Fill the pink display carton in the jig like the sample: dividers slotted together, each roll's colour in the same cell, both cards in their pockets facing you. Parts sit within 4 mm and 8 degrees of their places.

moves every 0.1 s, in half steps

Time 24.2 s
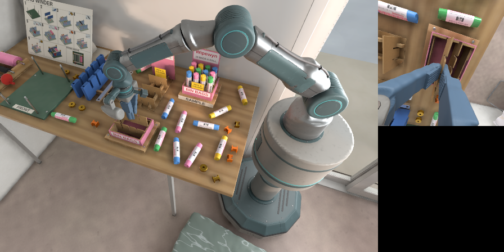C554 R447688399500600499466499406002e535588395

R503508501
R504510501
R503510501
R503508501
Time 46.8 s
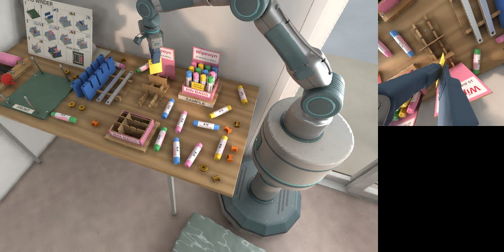C554 R467670464498600501456499590001e550578425

R491500459502426501500
R491500460502426501500
R489498461502424501500
R489500460503424500500
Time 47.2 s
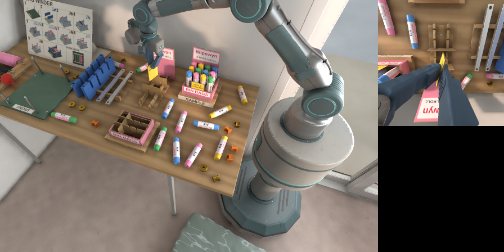C554 R464671456497600501415497553001e550577421

R490500460502426499500
R491500462502428499500
R490500461502426499500
R491500461502426500500
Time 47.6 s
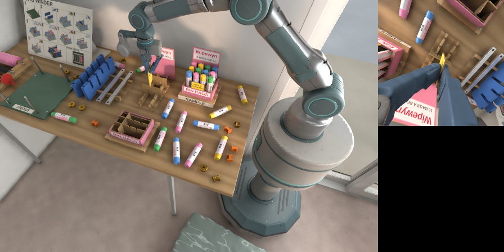C554 R462671448498600502400498501001e549577417

R491500461502426500500
R490498461502426500500
R491500462502426500500
R490500461502426501500
